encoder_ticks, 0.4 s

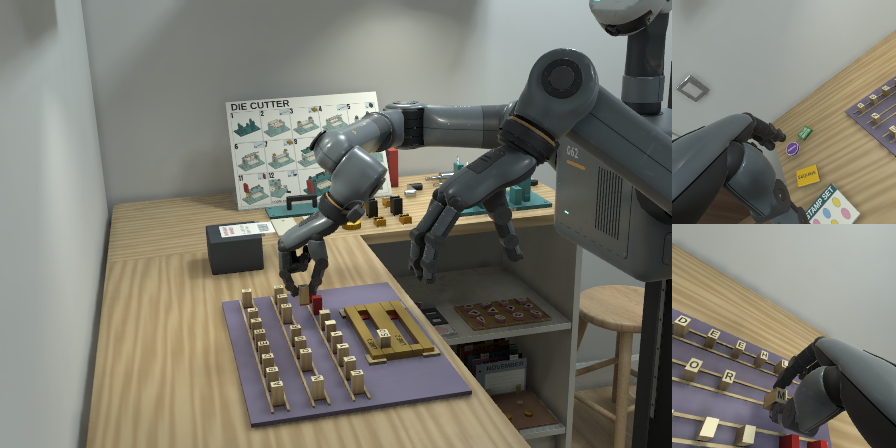R joints 72 60 -62 100 -127 83 -104, 603 -133 907, 1 1 -100, 94 -34 1, 4, tips 16 31 123, 25 60 125, 6 44 67, -13 41 60. L joints 26 80 10 125 78 -96 40, 504 337 1111, 0 0 -100, -100 0 0, 96, tips 17 13 122, 29 -106 123, 6 -107 125, -18 -107 121. Torso joints 566. Camera 875 1169 1449, -24 -92 -31, -96 26 -4
2863,2727,1343,3185,607,2988,863,4,16,31,123,25,60,125,6,44,67,-13,41,60,2344,2961,2162,3471,2940,961,2500,96,17,13,122,29,-106,123,6,-107,125,-18,-107,121,566

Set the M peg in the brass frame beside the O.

2893,2650,1323,3298,585,3108,1014,0,17,36,122,25,55,123,6,44,67,-13,41,59,2344,2961,2162,3472,2940,961,2500,96,17,13,122,29,-106,123,6,-107,125,-18,-107,121,566
